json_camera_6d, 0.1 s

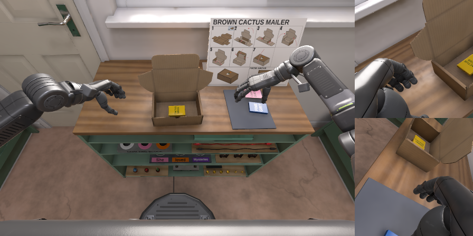R 309 -76 688, 0 56 83, -99 -9 5, 96, tips 15 -8 124, 21 102 125, 4 102 125, -13 102 122, -27 100 104. L -213 -52 585, 34 51 79, -19 86 -47, 56, tips 15 -12 124, 21 -82 125, 4 -83 125, -12 -83 122, -28 -84 109. Base. Head 0 55. Camera 1401, 0 -55 -83
{"right": {"position": [0.309, -0.076, 0.688], "rotation": [-0.102, 0.825, -0.556, -0.995, -0.086, 0.055], "gripper": 0.096, "thumb": [0.015, -0.008, 0.124], "index": [0.021, 0.102, 0.125], "middle": [0.004, 0.102, 0.125], "ring": [-0.013, 0.102, 0.122], "little": [-0.027, 0.100, 0.104]}, "left": {"position": [-0.213, -0.052, 0.585], "rotation": [0.921, -0.008, -0.389, -0.190, 0.862, -0.469], "gripper": 0.056, "thumb": [0.015, -0.012, 0.124], "index": [0.021, -0.082, 0.125], "middle": [0.004, -0.083, 0.125], "ring": [-0.012, -0.083, 0.122], "little": [-0.028, -0.084, 0.109]}, "base": [0.000, 0.000, 0.000], "head": [-0.001, 0.960]}

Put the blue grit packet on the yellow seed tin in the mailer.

{"right": {"position": [0.368, -0.079, 0.700], "rotation": [-0.145, 0.820, -0.554, -0.989, -0.122, 0.079], "gripper": 0.096, "thumb": [0.015, -0.009, 0.124], "index": [0.021, 0.102, 0.125], "middle": [0.004, 0.102, 0.125], "ring": [-0.013, 0.103, 0.122], "little": [-0.028, 0.102, 0.103]}, "left": {"position": [-0.213, -0.052, 0.585], "rotation": [0.921, -0.008, -0.388, -0.191, 0.862, -0.470], "gripper": 0.056, "thumb": [0.015, -0.011, 0.125], "index": [0.021, -0.082, 0.125], "middle": [0.004, -0.083, 0.125], "ring": [-0.012, -0.083, 0.122], "little": [-0.028, -0.084, 0.109]}, "base": [0.000, 0.000, 0.000], "head": [-0.001, 0.960]}
